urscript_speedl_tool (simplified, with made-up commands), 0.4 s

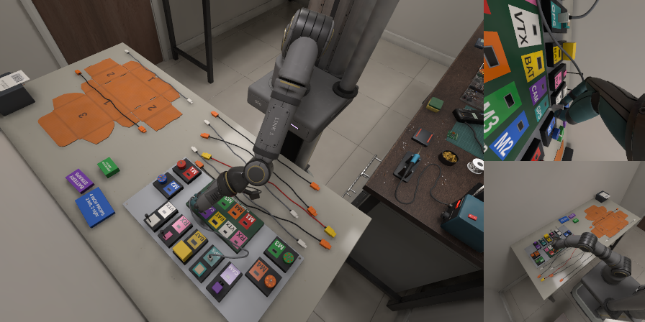R -98 642 317, -57 71 42, -61 -3 -79, 0, tips 11 29 104, 14 45 106, 6 38 52. Base. Camera 696, 4 82 58, 100 -5 0

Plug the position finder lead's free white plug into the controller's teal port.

speedl(in_tool([0.000, 0.001, 0.002, 0.00, 0.00, 0.00]), a=5)
rq_move(255)
set_thumb([-0.001, -0.009, 0.004])
set_index([-0.002, 0.011, 0.006])
set_middle([0.000, 0.000, 0.000])
set_base([0.000, 0.000, 0.000])
